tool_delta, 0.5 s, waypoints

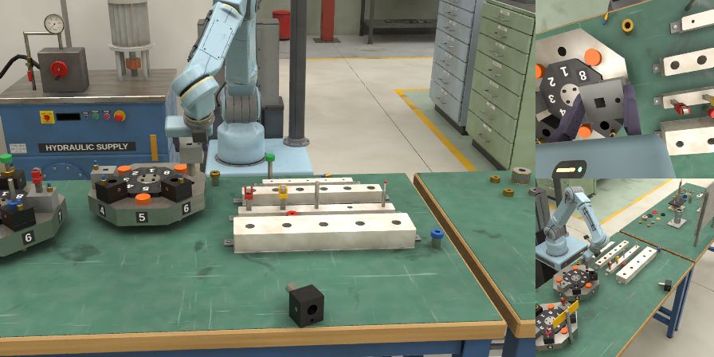R -156 494 1325, -1 87 49, 100 -2 4, 53. Base. Camera 655, 0 40 92, 100 0 0

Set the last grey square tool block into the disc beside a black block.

R495497509501500500487 B500500500
